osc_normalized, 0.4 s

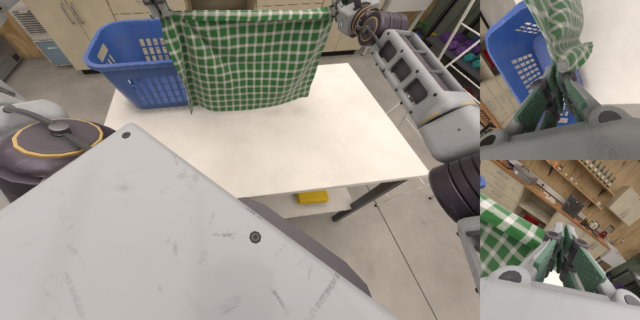R 853 250 441, 69 71 -12, 70 -63 33, 2. L 463 632 459, 32 21 -92, -69 -61 -38, 3. Camera 82 47 692, 42 32 -85, 61 -79 0

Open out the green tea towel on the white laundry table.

[0.000, 0.000, 0.000, 0.000, 0.000, 0.000, 0.96, -0.010, 0.011, -0.001, 0.107, 0.090, -0.259, 0.90]
